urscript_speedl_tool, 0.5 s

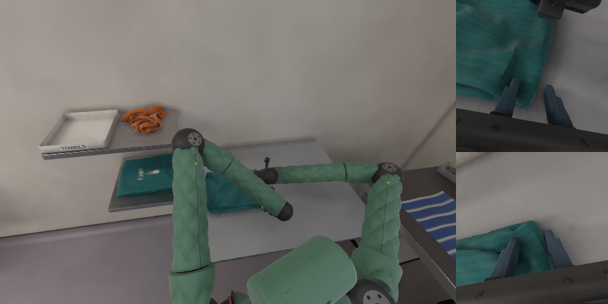R 186 944 847, -18 70 69, 98 11 14, 41. L 214 944 647, -18 70 69, 98 10 15, 38. Base. Camera 966, 1 67 74, 100 -2 0

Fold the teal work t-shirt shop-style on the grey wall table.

speedl(in_tool([-0.001, -0.008, 0.002, 0.01, -0.01, 0.01]), a=5) # right
rq_move(214) # right
speedl(in_tool([-0.002, -0.008, 0.001, 0.00, 0.00, -0.01]), a=5) # left
rq_move(217) # left
set_base([0.000, 0.000, 0.000])
